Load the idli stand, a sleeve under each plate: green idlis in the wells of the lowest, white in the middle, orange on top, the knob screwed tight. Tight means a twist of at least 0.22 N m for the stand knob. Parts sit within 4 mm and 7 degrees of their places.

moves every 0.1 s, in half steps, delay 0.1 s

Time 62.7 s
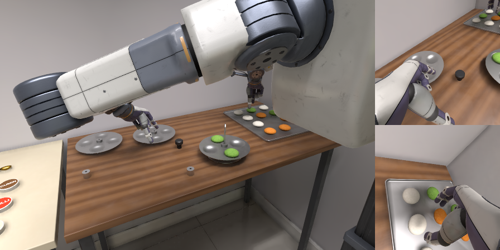C525 R575603528501600500536500593066t515506624i524588625m507588625r490540566l479539559e630514470 L460600442545589498496500400072t515512623i515394624m506457574r490459566l479461559e438536340

R536516591501498501500
R529526570
R519530549
R509518525
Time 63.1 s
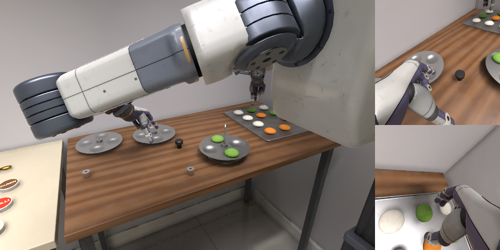C525 R583607545500600499535501594066t515506624i524588625m507588625r490540566l479539559e626521469 L460600442545589498496500400072t515512623i515394624m506457574r490459566l479461559e438536340

hold
hold
hold
R496528504
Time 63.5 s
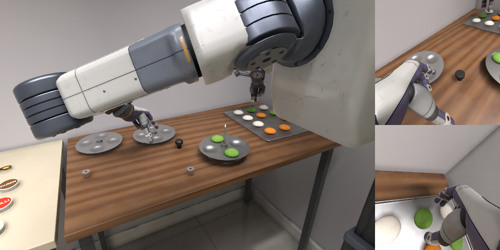C525 R584609547500600500535500594066t515506624i524588625m507588625r490540566l479539559e625521469 L460600442545589498496500400072t515512623i515394624m506457574r490459566l479461559e438536340

R492552506
R492558503
R496546501
R500526500
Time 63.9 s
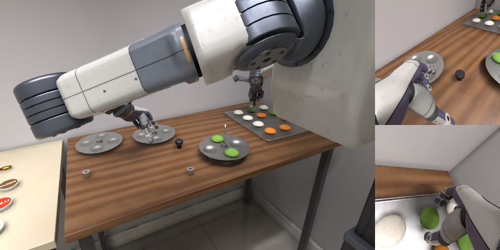C525 R582618548500600500535500594066t515506624i524588625m507588625r490540566l479539559e619529468 L460601442545589498496500400072t515512623i515394624m506457574r490459566l479461559e438536340

R500508500
hold
hold
Rt500506500i500493500m500494500
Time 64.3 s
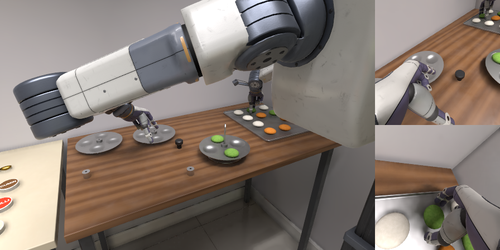C525 R582620548500600500535500594066t515506624i524588625m507588625r490540566l479539559e618530467 L460600442545589498496500400072t515512623i515394624m506457574r490459566l479461559e438536340

Rt500512500i500486500m500488500
Rt500512500m500488500
Rt500502500i499499500m500499500
Rt500503500i499500500m500501500r500501498l500500499
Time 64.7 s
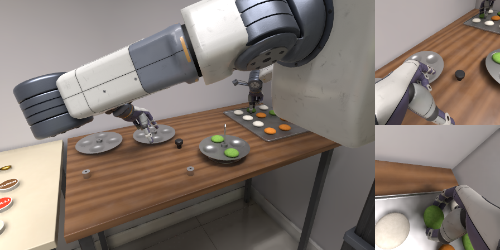C525 R582620548500600500535500594047t515515625i524577625m507578625r490540566l479539559e618530467 L460600442545589498496500400072t515512623i515394624m506457574r490459566l479461559e438536340

Rr500500497l500500498
Rt500504500i500497500m500498500l500500497
Rm500497500r500500497
Rt501504500i500497500l500501498
Ri500497500
